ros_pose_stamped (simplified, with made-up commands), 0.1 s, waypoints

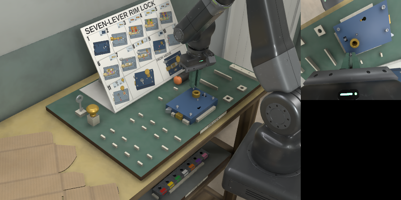R 416 -182 893, 0 0 -100, 51 86 0, 7. Base. Camera -36 885 1694, 40 -68 -61, -85 -52 2
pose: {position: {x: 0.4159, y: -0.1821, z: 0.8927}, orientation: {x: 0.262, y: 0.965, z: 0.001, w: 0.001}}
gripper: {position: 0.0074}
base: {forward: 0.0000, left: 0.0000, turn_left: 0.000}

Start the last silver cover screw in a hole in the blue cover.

pose: {position: {x: 0.4161, y: -0.1820, z: 0.8858}, orientation: {x: 0.266, y: 0.964, z: 0.000, w: 0.001}}
gripper: {position: 0.0000}
base: {forward: 0.0000, left: 0.0004, turn_left: 0.000}
